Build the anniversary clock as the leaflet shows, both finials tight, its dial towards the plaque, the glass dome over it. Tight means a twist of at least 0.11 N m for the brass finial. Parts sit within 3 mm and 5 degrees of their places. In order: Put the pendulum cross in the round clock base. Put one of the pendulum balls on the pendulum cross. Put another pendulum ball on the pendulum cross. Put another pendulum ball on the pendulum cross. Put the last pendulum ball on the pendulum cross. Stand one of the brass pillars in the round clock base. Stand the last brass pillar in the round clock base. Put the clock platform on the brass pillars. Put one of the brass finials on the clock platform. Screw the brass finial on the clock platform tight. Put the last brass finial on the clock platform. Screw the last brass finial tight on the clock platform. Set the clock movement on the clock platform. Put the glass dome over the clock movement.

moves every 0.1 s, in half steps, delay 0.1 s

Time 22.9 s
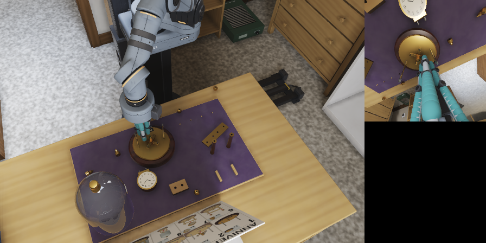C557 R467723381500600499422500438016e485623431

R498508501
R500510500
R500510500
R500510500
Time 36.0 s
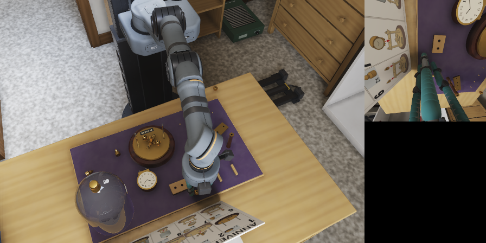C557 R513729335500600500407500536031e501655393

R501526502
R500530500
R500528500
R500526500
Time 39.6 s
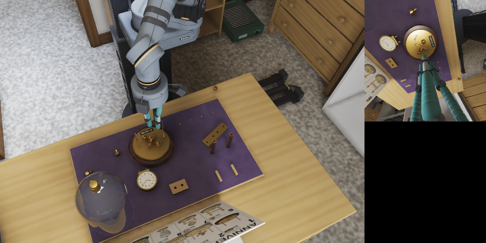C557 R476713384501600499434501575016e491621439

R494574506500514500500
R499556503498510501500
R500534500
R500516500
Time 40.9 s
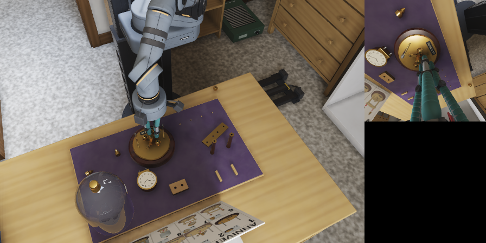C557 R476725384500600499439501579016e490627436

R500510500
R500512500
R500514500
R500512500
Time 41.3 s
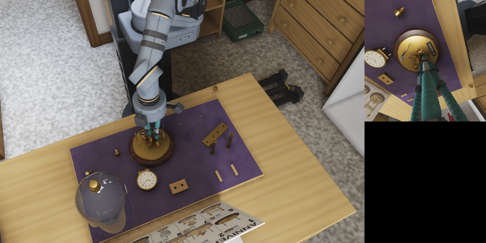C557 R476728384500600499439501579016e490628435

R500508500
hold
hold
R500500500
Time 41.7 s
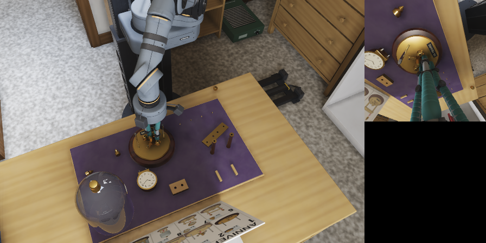C557 R476729384500600499439501579016e490628435

hold
R500500500502500499510
R500500500502500499505
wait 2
R500496500
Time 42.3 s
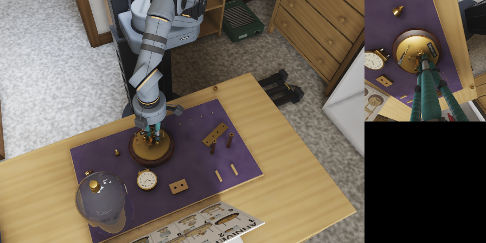C557 R476729384501600500439500579021e490629435

R500478500500496500500
R500456500500490500500
R500426500500486500500
R501406502500482500500
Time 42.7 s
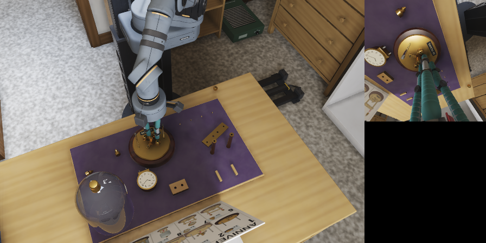C557 R476719384501600500434501575021e490624437

R511406515500476500500
R528424532500474500500
R550468554503474501500
R564514571503474501500
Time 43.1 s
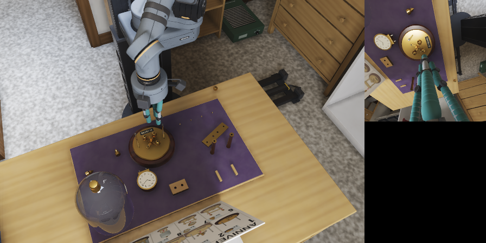C557 R480704389500600498423501564021e495615447

R570536577503474501500e534492566
R570536577502476499500e528498565
R567536577502476499500e526490561
R566536575501476502500e527490554
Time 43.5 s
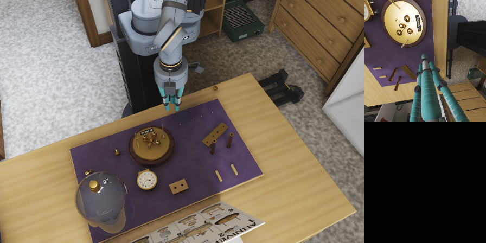C557 R497712408500600499411501545021e502613461

R568536574501478502500
R569534576502478499500
R567534577502476499500
R567536577500476500500
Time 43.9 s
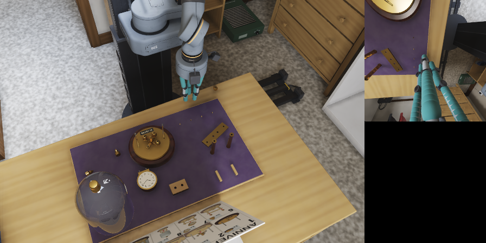C557 R510719422500600500405500531021e507612472

R569536576500476500500
R566536575502476499500
R560532567502480499500
R555528559502482499500e529498518
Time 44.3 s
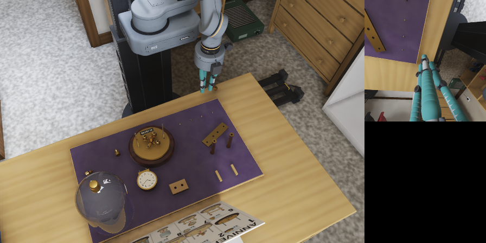C557 R525728438499600500401499513021e513612479

R539520544502486499500e524494509
R524512525502492499500
R511506512501496497500
hold
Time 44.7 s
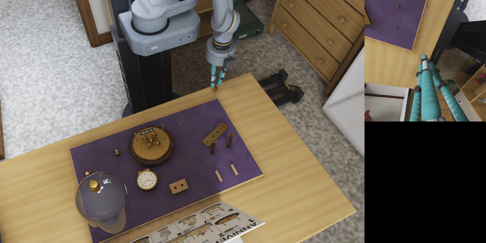C557 R533732447500600500400500504021e517612481

hold
hold
hold
R502508499500500500510
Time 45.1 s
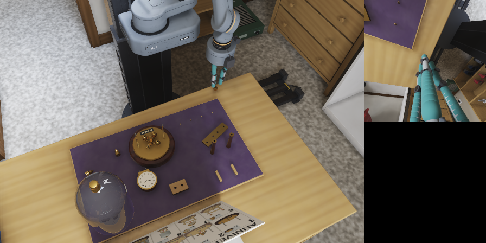C557 R533732447500600500400500504021e517612481

R503516498
R506524499e515510478
R504528500
R502528499
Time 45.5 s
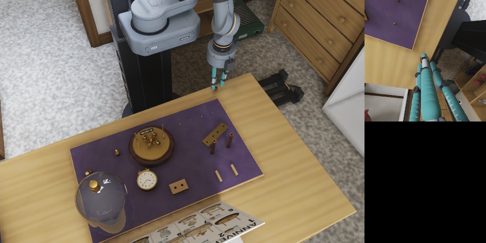C557 R534737447500600500400500504031e519614477

R500524500
R500518500
R500514500
hold
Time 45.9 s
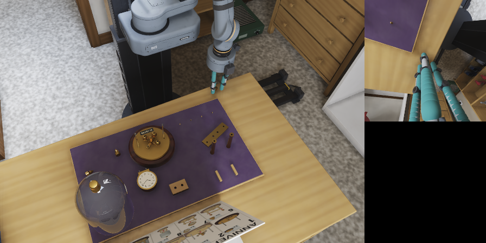C557 R534741447500600500400500504031e521617474

hold
hold
hold
R500500500500500500469
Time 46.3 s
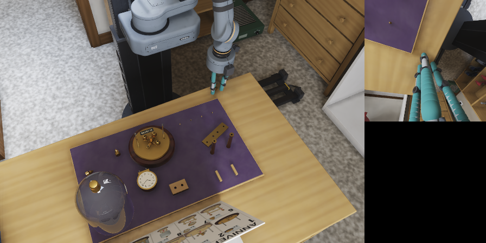C557 R534741447500600500400500504031e521617474

hold
hold
hold
hold
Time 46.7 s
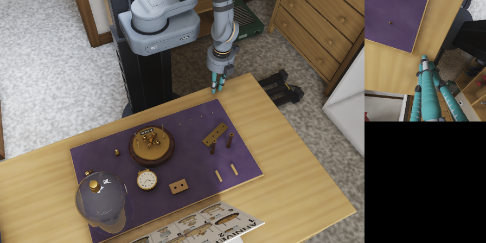C557 R534741447500600500400500504017e521617474

hold
hold
hold
R499498498
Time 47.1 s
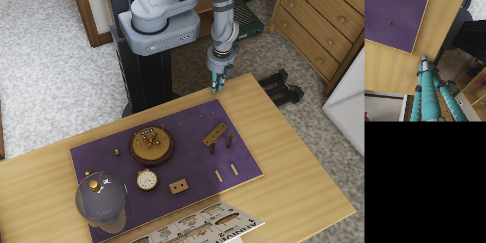C557 R534741447500600500400500504016e521617474

R493486492
R486470483
R466462462
R451460438
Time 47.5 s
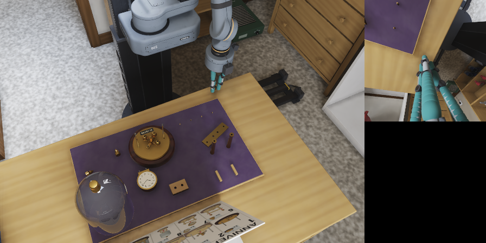C557 R529734441500600500400500504016e517613474

R443460429
R439458427
R438456429
R441458430
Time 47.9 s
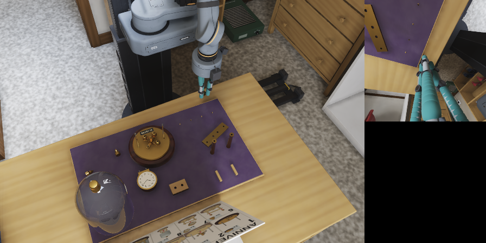C557 R517726427501600500400501504016e510610468

R441458430
R441458430
R443458429
R442458427
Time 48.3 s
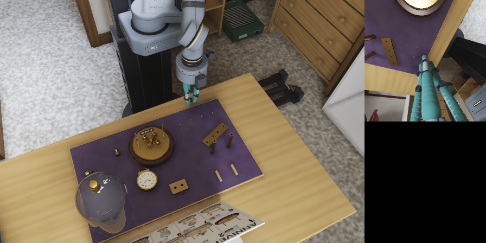C557 R504716411500600500400500504016e505610460

R441460430
R441460430
R440458428
R442458427
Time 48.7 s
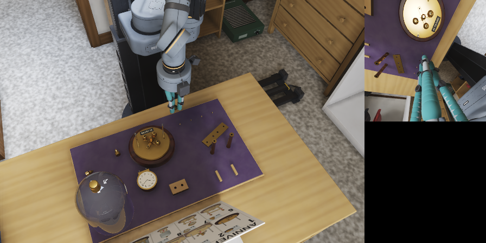C557 R490707396500600500400500504016e499611449

R442460427e470518448
R440464428
R439480427
R443506429
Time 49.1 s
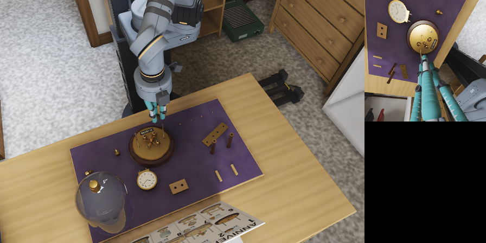C557 R475699378500600501400500504016e491615436

R459546450498498501500
R481580474
R495590491
R502580499
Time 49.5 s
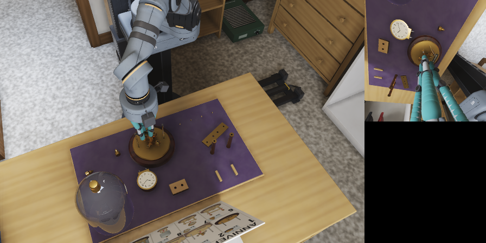C557 R470713373500600501400500503016e486622426

R503560501
R503538501
R503518501
hold
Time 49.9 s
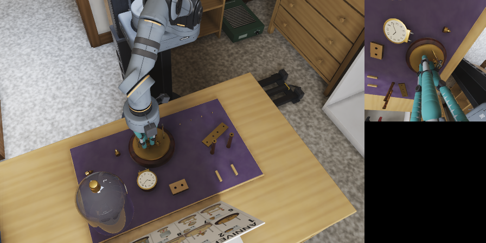C557 R471723372499600500400499503016e486625425

hold
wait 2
R501506502501500497500
R501510502
R498512501499500498500
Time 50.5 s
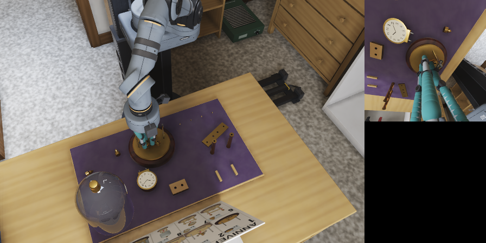C557 R471724373501600500400501503016e486626424

R500510500
R502510499
R500510500
R500512500
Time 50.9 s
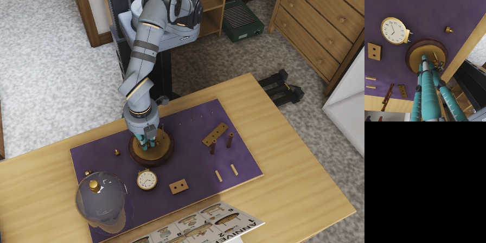C557 R471726373501600500400501503016e485627424

R500512500
R500512500
R500510500
hold
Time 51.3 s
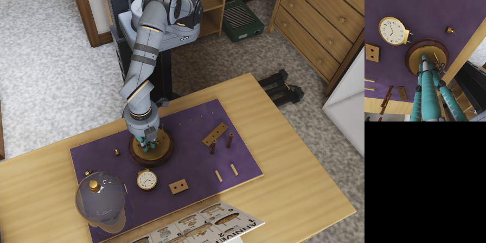C557 R471729373501600500400501503016e485628423

hold
hold
hold
R500500500500500500510
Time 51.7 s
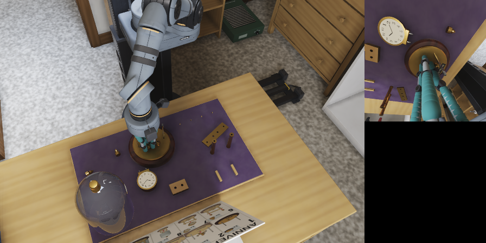C557 R471729373501600499400501503016e485628423

R500500500500500500505
hold
hold
R500492500499502498500
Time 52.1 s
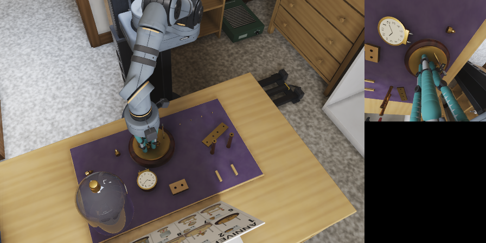C557 R471729373501600499400501503021e485628423

R500472500497506495500
R500446500495512491500
R502420499495518487500
R507414500493522483500e492470535
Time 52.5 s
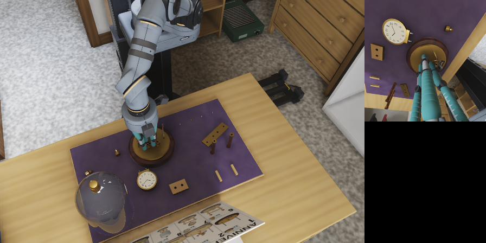C557 R471718373507600496401507512021e484622428

R516430500492526482500
R529452502492526479500
R537474500494526478500
R542492501496526477500
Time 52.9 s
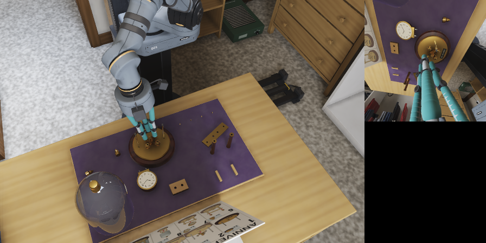C557 R475706373518598487406521527021e484618435

R549504504496526477500
R551512505496526477500
R553518504496524477500
R555524503498524476500
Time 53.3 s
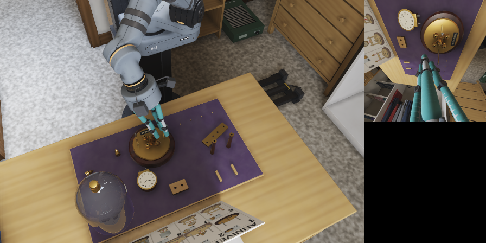C557 R486708373532593479419538544021e485618439

R555526503499524475500
R554526506499524475500
R556524505498524473500
R556524505498522473500
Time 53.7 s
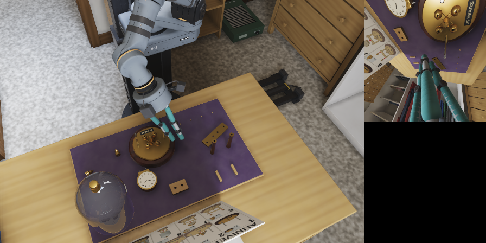C557 R500714374546584470440554559021e485620441

R556526505501522474500
R556524505503520473500
R554524506503520473500
R551524505503518473500
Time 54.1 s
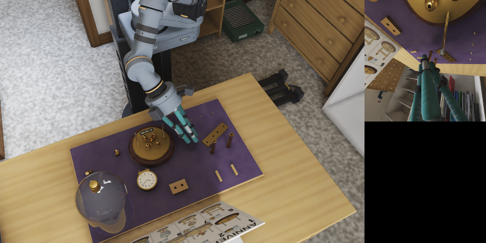C557 R511719375556575464459562567021e486624442

R549522504504516475500
R540516502502514480500
R527510503502508487500
R514506504500504493500
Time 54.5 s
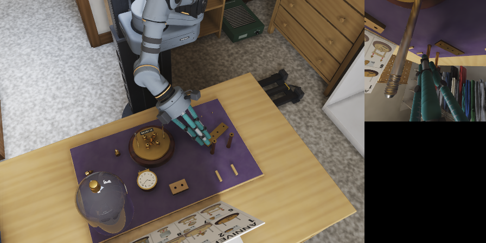C557 R521723376564565459479566572021e486629440

hold
hold
R500500500
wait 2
R500500500502500499518
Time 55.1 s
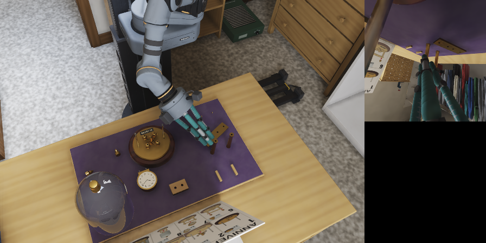C557 R522724376564564458481567572021e486629441

hold
R500500500500500500500
hold
R500500500
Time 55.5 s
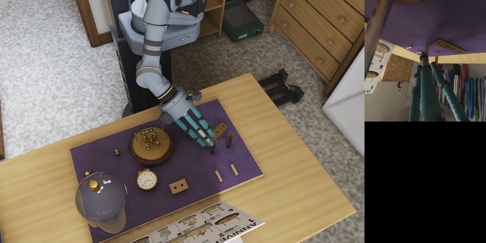C557 R522724376565564458481566572039e486629440

hold
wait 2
R504506495
R510512490
R514516485498502501500e510518497
